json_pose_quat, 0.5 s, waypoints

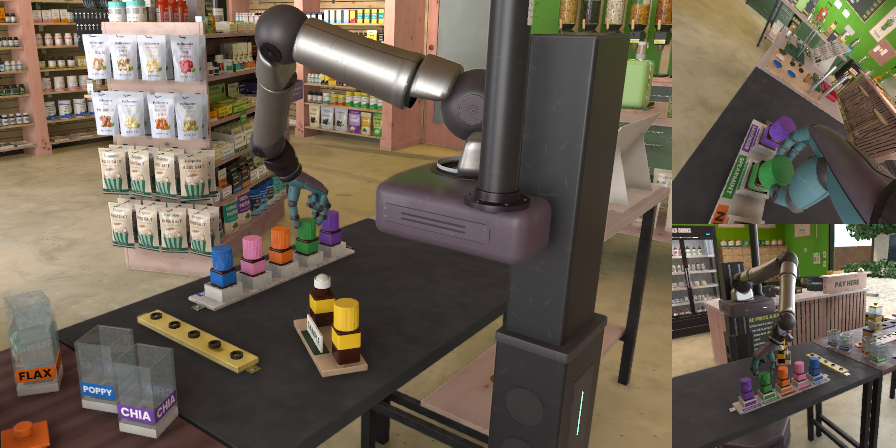R 576 -147 115, 0 0 -100, -21 -98 0, 40, tips 13 19 124, 25 73 125, 5 75 125, -10 43 56, -22 42 51. Base. Camera -442 946 582, 62 -73 -30, -76 -65 0
{"arm": {"position": [0.576, -0.147, 0.115], "rotation": [0.001, -0.994, 0.107, -0.001], "gripper": 0.040, "thumb": [0.013, 0.019, 0.124], "index": [0.025, 0.073, 0.125], "middle": [0.005, 0.075, 0.125], "ring": [-0.010, 0.043, 0.056], "little": [-0.022, 0.042, 0.051]}, "base": [0.000, 0.000, 0.000]}

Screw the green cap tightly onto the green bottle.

{"arm": {"position": [0.534, -0.135, 0.188], "rotation": [0.001, -0.998, -0.063, -0.001], "gripper": 0.060, "thumb": [0.015, 0.009, 0.125], "index": [0.024, 0.085, 0.125], "middle": [0.006, 0.084, 0.126], "ring": [-0.010, 0.041, 0.062], "little": [-0.021, 0.040, 0.056]}}
